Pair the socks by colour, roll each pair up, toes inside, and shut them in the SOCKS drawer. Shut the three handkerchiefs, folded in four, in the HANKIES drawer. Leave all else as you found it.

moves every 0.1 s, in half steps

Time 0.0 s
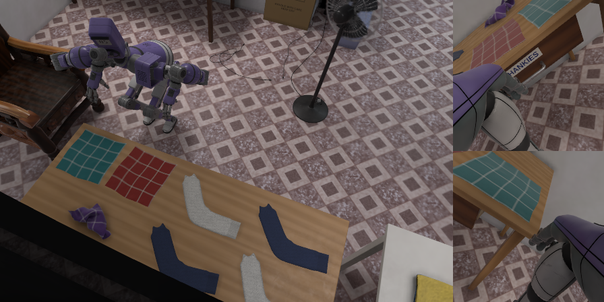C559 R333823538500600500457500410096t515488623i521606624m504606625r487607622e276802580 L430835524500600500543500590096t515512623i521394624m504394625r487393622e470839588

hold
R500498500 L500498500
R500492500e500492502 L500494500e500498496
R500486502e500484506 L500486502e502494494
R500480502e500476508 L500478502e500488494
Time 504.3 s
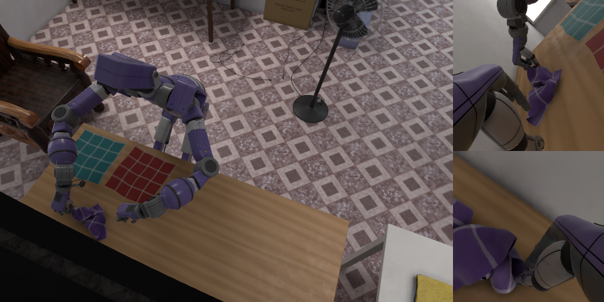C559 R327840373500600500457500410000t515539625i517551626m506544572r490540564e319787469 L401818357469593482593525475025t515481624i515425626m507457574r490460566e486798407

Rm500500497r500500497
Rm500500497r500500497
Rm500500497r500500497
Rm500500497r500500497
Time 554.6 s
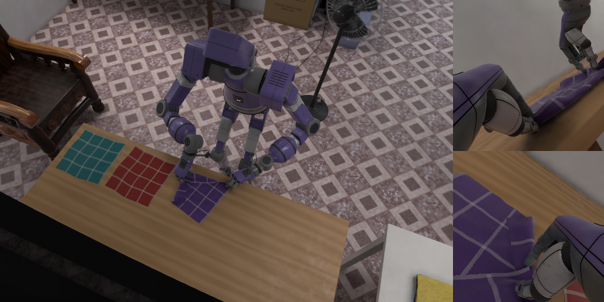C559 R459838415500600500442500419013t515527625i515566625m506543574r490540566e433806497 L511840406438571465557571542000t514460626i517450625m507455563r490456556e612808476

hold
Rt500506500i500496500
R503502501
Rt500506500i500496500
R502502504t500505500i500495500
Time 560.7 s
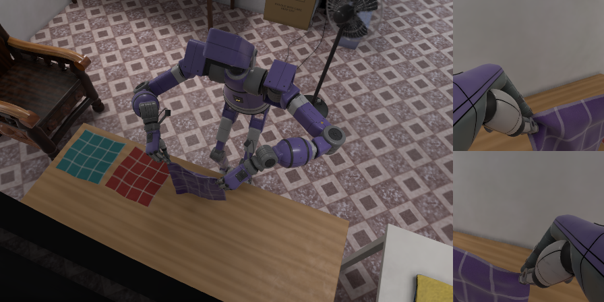C559 R448772403548579462471474408000t514541625i517552626m506545562r490544555e410782504 L501773380441579513553527580000t514460626i517450625m507455563r490456556e613753417

hold
hold
hold
hold
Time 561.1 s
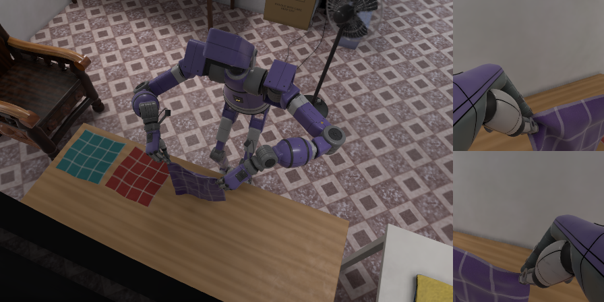C559 R448772403548579462471474408000t514541625i517552626m506545562r490544555e410782504 L501773380441579513553527580000t514460626i517450625m507455563r490456556e613753417

hold
hold
hold
hold
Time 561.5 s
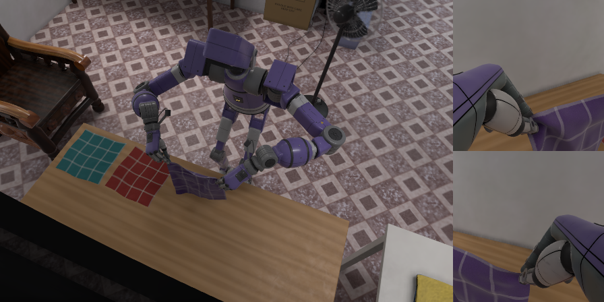C559 R448772403548579462471474408000t514541625i517552626m506545562r490544555e410782504 L501773380441579513553527580000t514460626i517450625m507455563r490456556e613753417

hold
hold
hold
hold
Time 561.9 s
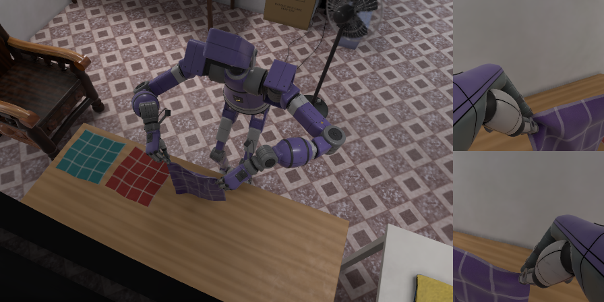C559 R448772403548579462471474408000t514541625i517552626m506545562r490544555e410782504 L501773380441579513553527580000t514460626i517450625m507455563r490456556e613753417

hold
hold
hold
hold
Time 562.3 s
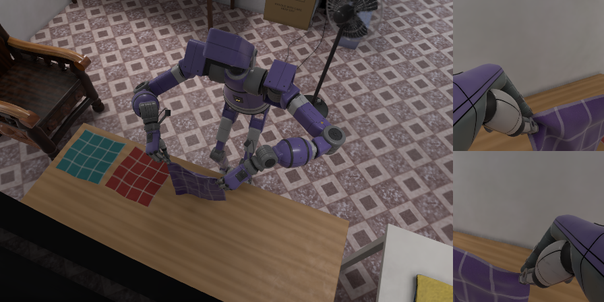C559 R448772403548579462471474408000t514541625i517552626m506545562r490544555e410782504 L501773380441579513553527580000t514460626i517450625m507455563r490456556e613753417

R492500488 L494500487502498499500
R486500473 L488502473
R479504459 L481504458
R476506451 L478504451
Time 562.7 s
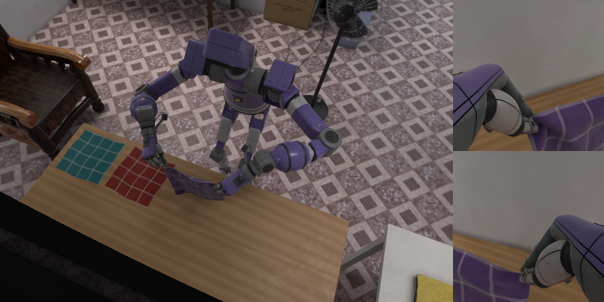C559 R445773396549579463472474408000t514541625i517552626m506545562r490544555e410782500 L498773373441579513553526581000t514460626i517450625m507455563r490456556e609753415

R476508451 L478506451
R479510457500500500500 L480510454e470502483
R481514462 L483514462501500502500e474502485
R485516472 L489516470
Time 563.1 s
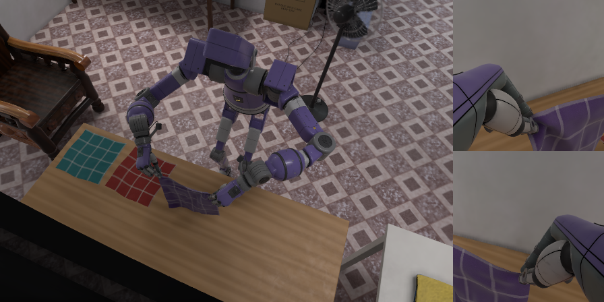C559 R440776387549579463472474408000t514541625i517552626m506545562r490544555e413781493 L494776364440579514553525581000t514460626i517450625m507455563r490456556e602754411

R489518481 L493518479
R494518492 L496518491
R500522504 L502522504
R507526515 L508528514
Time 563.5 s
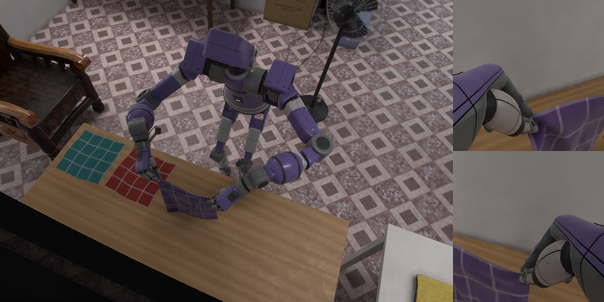C559 R439780386549579463472474408000t514541625i517552626m506545562r490544555e414783492 L493780362440579514553526581000t514460626i517450625m507455563r490456556e601756410

R511532526 L513532525
R515536533 L515536533
R515536535502500499500 L517536534
R515536535 L515534535
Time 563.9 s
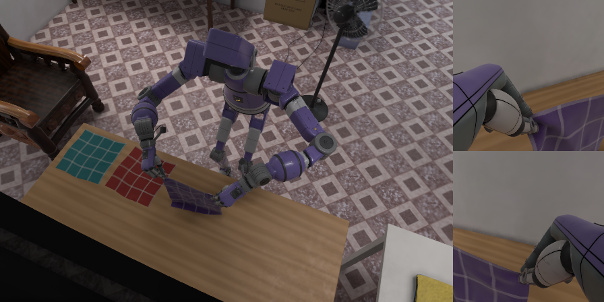C559 R442788393549579463471475408000t514541625i517552626m506545562r490544555e414787500 L497788369440579514552526581000t514460626i517450625m507455563r490456556e606759414

R516532530502500499500 L514530531502498499500
R516530530504502498500 L514530531504498498500
R514528531 L516530530504498498500
R514530531504500498500 L516530532503498497500
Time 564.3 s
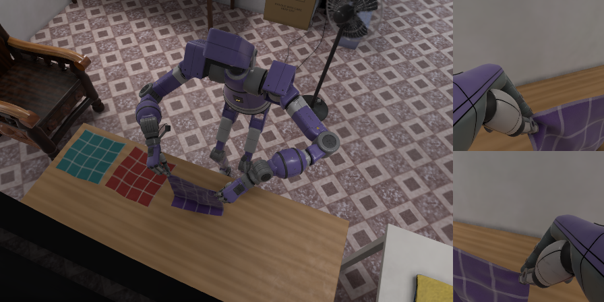C559 R446794400549579464470476408000t514541625i517552626m506545562r490544555e414790508 L500795376441579514551524583000t514460626i517450625m507455563r490456556e610761417

R516530532504500500500 L515528533503498497500
R516528532504500500500 L515528533504498498500
R515526533505500498500 L515528533505498498500
R515526533505502498500 L515526533505498498500
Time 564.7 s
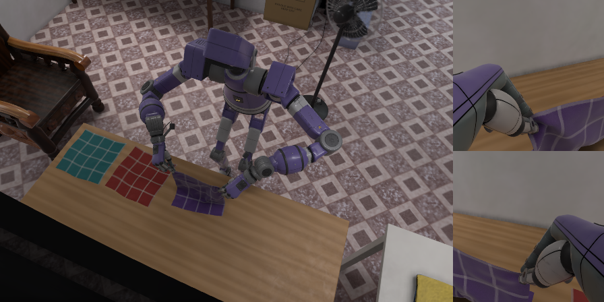C559 R449801407550580467469480407000t514541625i517552626m506545562r490544555e414791515 L503801384442580516550520584000t514460626i517449625m507455563r490456556e614763421

R516526532505502498500 L515524533506498495500
R516524532507500497500 L515524533508498494500e514496511
R515524535510500498500 L515524535509498496500e514494511
R515524535510500498500 L517524534507498497500
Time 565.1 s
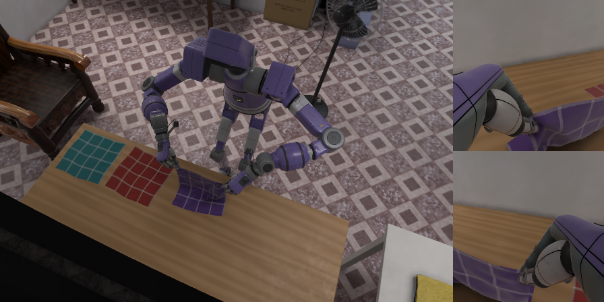C559 R453806415551581471468486406000t514541625i517552626m506545562r490544555e414791521 L507806391444581519549514586000t514460626i517449625m507455563r490456556e617762423

R516522530509500496500 L515522533506498495500
R512518527507502497500 L512518527506498495500
R510514522506502499500 L510514522505498498500
R507510515504500500500 L507510516504500498500
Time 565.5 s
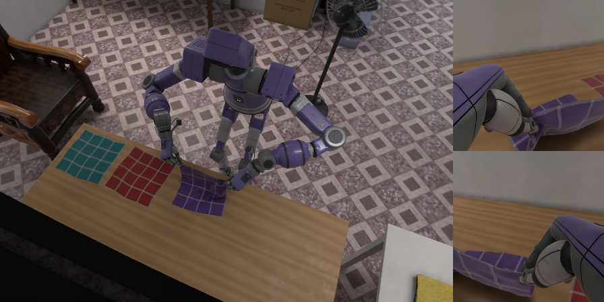C559 R455810421552582474467491406000t514541625i517552626m506545562r490544555e415791525 L510810397446581521548509587000t514460626i517449625m507455563r490456556e620763426

hold
R501502502 L501502502502500499500
R500500500
hold
hold
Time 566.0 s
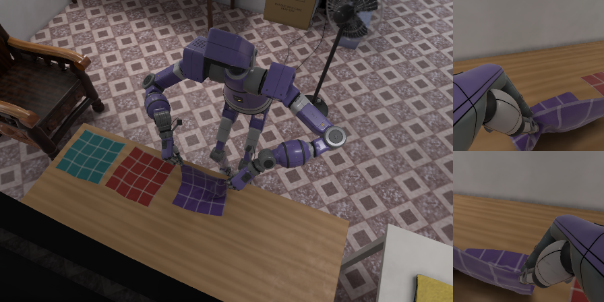C559 R456810421552582475467492406000t514541625i517552626m506545562r490544555e415791526 L510810398446581522548508587000t514460626i517449625m507455563r490456556e620763426

hold
hold
R499500498 L500500500498500496500
R498500496501500497500 L499500498496498491500
R500502496 L498498496494498487500
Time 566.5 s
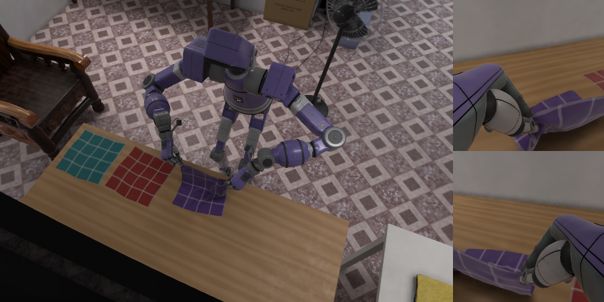C559 R456810421553581475467492406000t514541625i517552626m506545562r490544555e415791526 L510810397450584520548508587000t514460626i517449625m507455563r490456556e620763426

R499502494501500497500 L498500496494498483500
R499502492501498497500 L498500496493496479500
R499502492502498495500 L498500496492496477500
R500500491 L496500495492498477500
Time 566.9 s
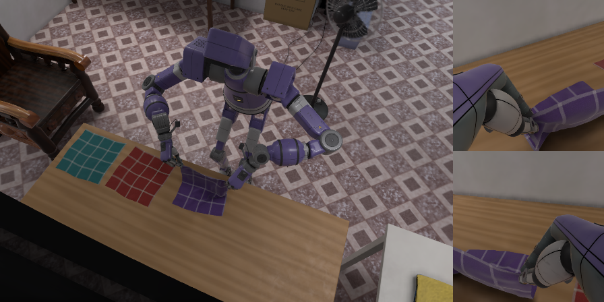C559 R455811419555580477468494405000t514541625i517552626m506545562r490544555e415792524 L510811396463592514547505588000t514460626i517449625m507455563r490456556e615764422

R500500489501498497500 L496500495492498477500
R498502490503498497500 L498500495492496477500
R497502493502500495500 L498500496490496478500
R499502492500500496500 L497500497489498476500
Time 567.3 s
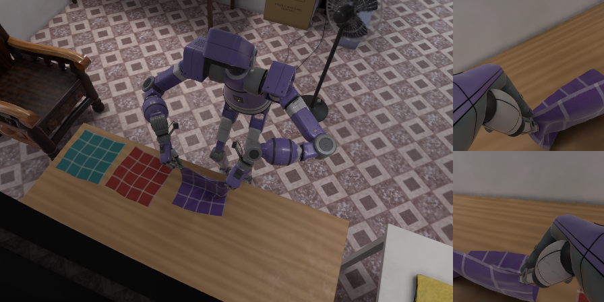C559 R455811417558579478469497405000t514541625i517552626m506545562r490544555e415792522 L510811395479598507546503589000t514460626i517449625m507455563r490456556e609765417

R498502490501498497500 L496500495491498475500e459496472
R498500490503498497500 L498500495492496477500
R499500492 L498500495492496477500
R500502491501500497500 L496502495492498477500
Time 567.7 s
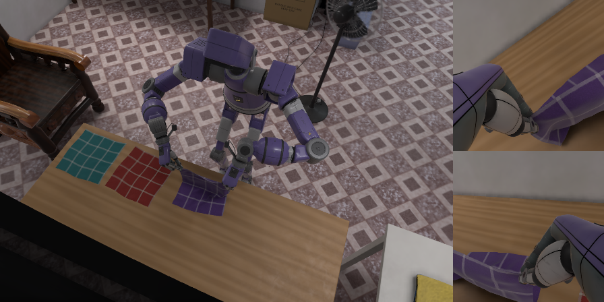C559 R455811415560578480470498405000t514541625i517552626m506545562r490544555e415793520 L510811393496600501544501590000t514460626i517449625m507455563r490456556e600765412

R499502494500498496500 L497500497494498481500
R498502495 L499500498495498485500
R498500496501500497500 L499500498495498489500
hold
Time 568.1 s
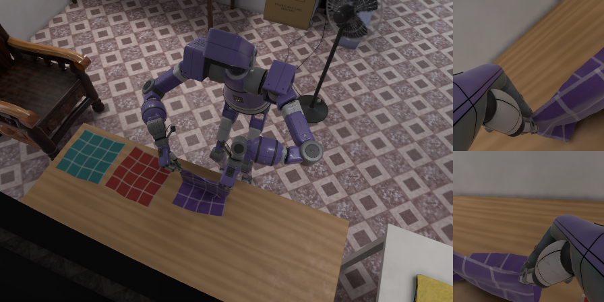C559 R455811414562576481470500405000t514541625i517552626m506545562r490544555e415793518 L510811393506600497543500590000t514460626i517449625m507455563r490456556e594766409

hold
hold
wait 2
R498492496498500501500 L498492495
R494482492 L492482488498500501500
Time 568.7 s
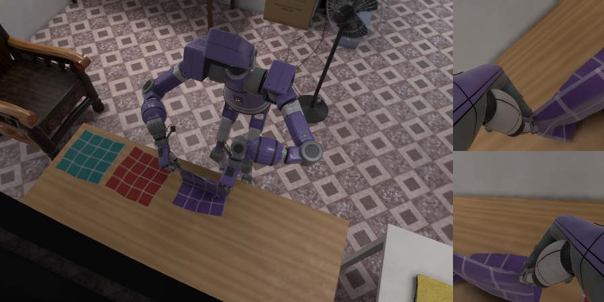C559 R455811414562576480470499405000t514541625i517552626m506545562r490544555e415793518 L510810392506600497543500590000t514460626i517449625m507455563r490456556e593765409

R491472484495502502500 L490472483497500503500
R487466482493502503500 L488466477495500504500
R486460478493502503500 L485460472495500504500
R484456474493502503500 L483456471495500504500
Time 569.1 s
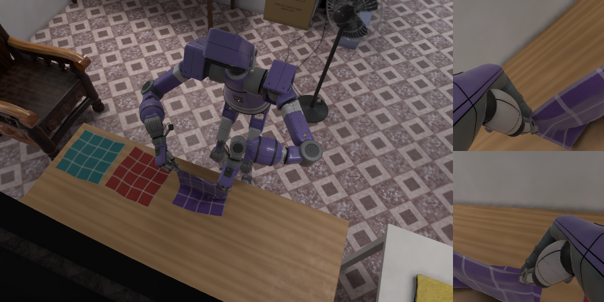C559 R452803410560576476469494405000t514541625i517552626m506545562r490544555e414791515 L507803387504600494543504590000t514460626i517449625m507455563r490456556e592763408

R483454471491502504500 L483454466494500505500
R484454470491502504500 L483456466494500505500e490476491
R484456470493502503500 L483456466495500504500
R484458468495502502500 L485456465497500503500
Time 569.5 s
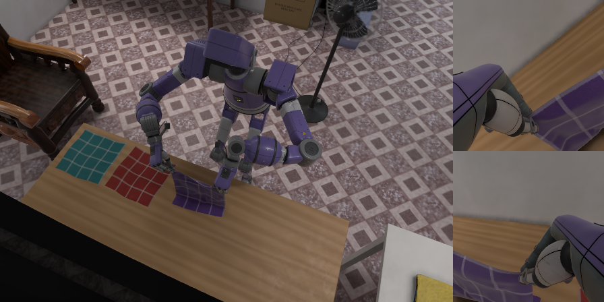C559 R448793403557577471468488406000t514541625i517552626m506545562r490544555e414789508 L503793380500599490543509590000t514460626i517449625m507455563r490456556e589758406

R483458466 L484458463
R482458464 L483458462
R483460462 L481460462
R481460462 L481460462498500501500
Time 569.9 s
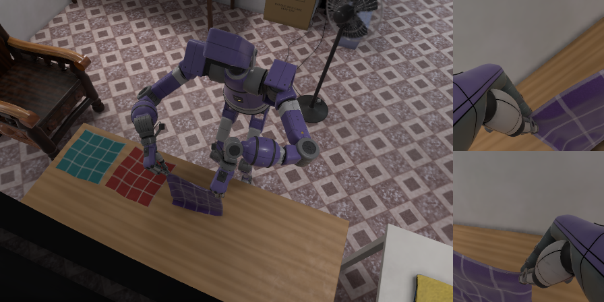C559 R445784395557576469468487406000t514541625i517552626m506545562r490544555e413786499 L499784372499599490542510590000t514460626i517449625m507455563r490456556e585754404

R484462463 L484462463
R485470467 L485470467
R488476473 L489476474
R489482481 L492482482
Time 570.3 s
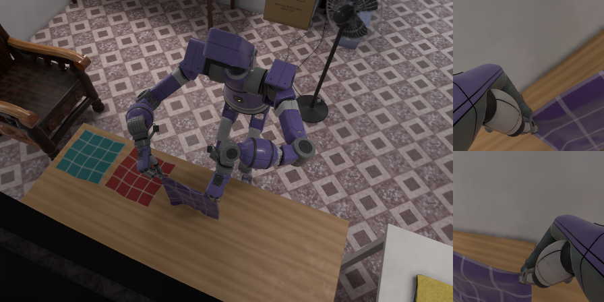C559 R441777388557576470468487406000t514541625i517552626m506545562r490544555e414782490 L496777364499599489543510590000t514460626i517449625m507455563r490456556e580751402

R496490491 L496490491
hold
hold
hold
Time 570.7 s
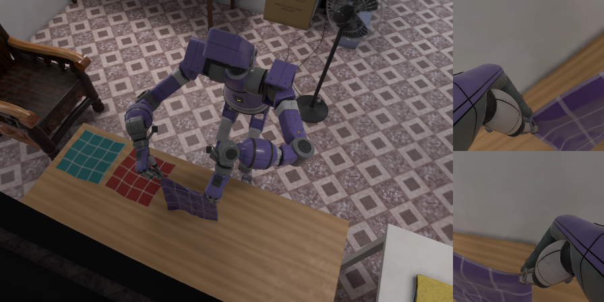C559 R441776387557576469468486406000t514541625i517552626m506545562r490544555e414781489 L495776363499599489543511590000t514460626i517449625m507455563r490456556e579751402

hold
hold
hold
hold
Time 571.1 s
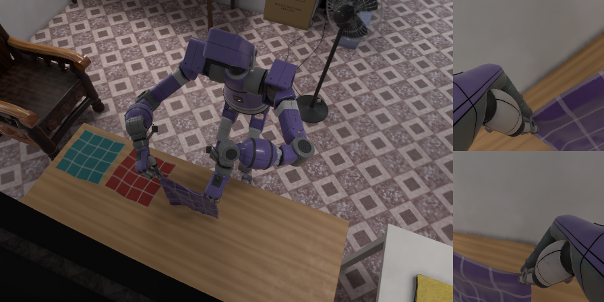C559 R441776387557576469468486406000t514541625i517552626m506545562r490544555e414781489 L495776363499599489542511590000t514460626i517449625m507455563r490456556e579751402

hold
hold
hold
hold
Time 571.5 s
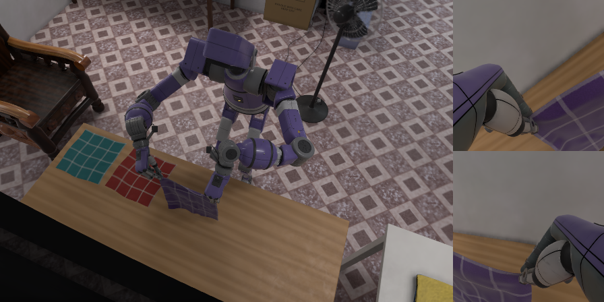C559 R441776387557576469468486406000t514541625i517552626m506545562r490544555e414781489 L496776363499599489542511590000t514460626i517449625m507455563r490456556e579751402

hold
hold
hold
hold
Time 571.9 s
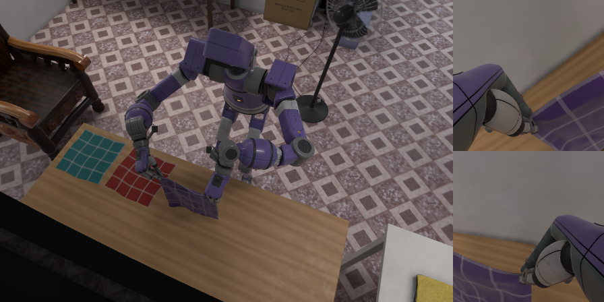C559 R441776387557576469468486406000t514541625i517552626m506545562r490544555e414781489 L496776363499599489542511590000t514460626i517449625m507455563r490456556e579751402

hold
hold
hold
hold
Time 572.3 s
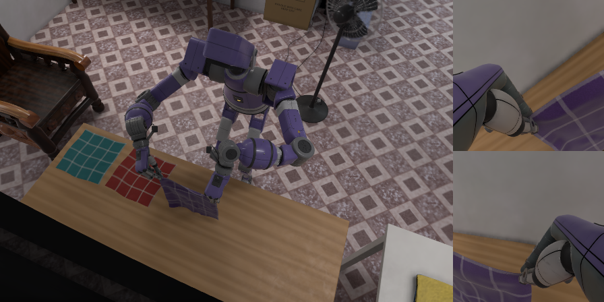C559 R441776387557576469468486406000t514541625i517552626m506545562r490544555e414781489 L496776363499599489542511590000t514460626i517449625m507455563r490456556e579751402

hold
hold
hold
R502506504 L502508504
R504512509 L504516509
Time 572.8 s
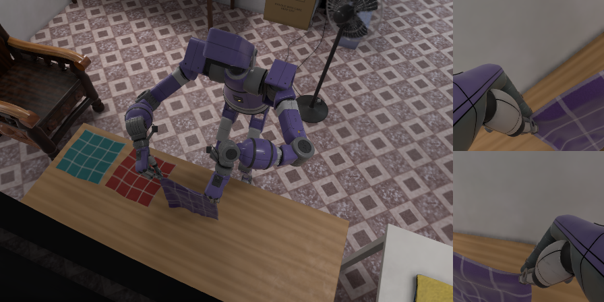C559 R441776387557576469468486406000t514541625i517552626m506545562r490544555e414781489 L496777364499599489542511590000t514460626i517449625m507455563r490456556e579751402

R505520515499500498500 L507524515
R507526521 L511530519e515510504
R511530524 L511534524e522510505
R514532527498502501500 L514538527
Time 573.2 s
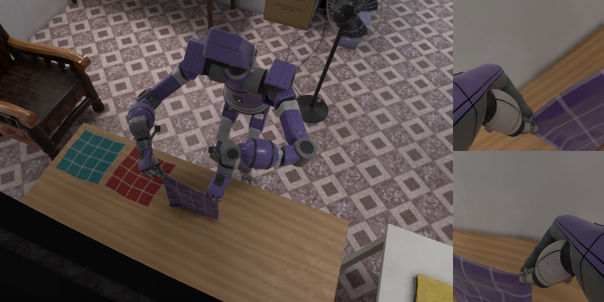C559 R443782391557576469468486406000t514541625i517552626m506545562r490544555e414785495 L498783368499599489542511590000t514460626i517449625m507455563r490456556e583753403

R515534528 L513538529503500501500
R513534529 L514536531
R514536531e496508539 L514536531
R516536532 L516536532
